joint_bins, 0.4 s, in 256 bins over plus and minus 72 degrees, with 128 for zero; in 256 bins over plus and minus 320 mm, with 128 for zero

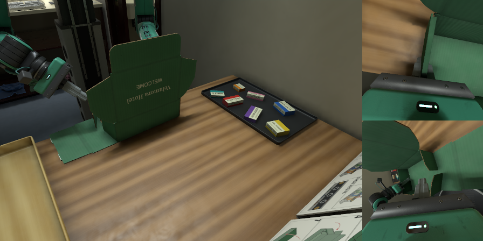R joints -19 9 0 121 48 -71 13, 416 -156 893, 42 63 -65, -2 -71 -70, 0. L joints -11 6 -23 108 -9 -75 28, 432 135 783, 39 1 -92, 5 -100 1, 9. Torso joints 795. Base. Camera 1086 -278 1279, -64 48 -61, 58 81 4

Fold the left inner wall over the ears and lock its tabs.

135 122 119 116 120 134 127 101 128 128 128 128 128 128 128 2 128 128 128 128
